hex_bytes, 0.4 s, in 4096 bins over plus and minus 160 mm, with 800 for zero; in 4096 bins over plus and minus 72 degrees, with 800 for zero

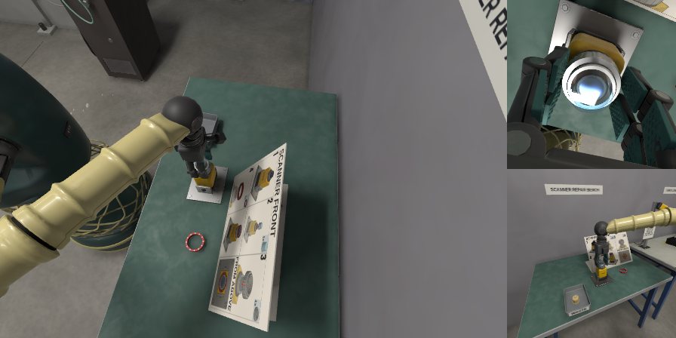R -148 670 350, 0 100 0, -10 0 -100, 53. Camera 813, 1 89 45, 100 -2 0

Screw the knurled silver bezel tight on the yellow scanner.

8007FE8108007FED1B9D1
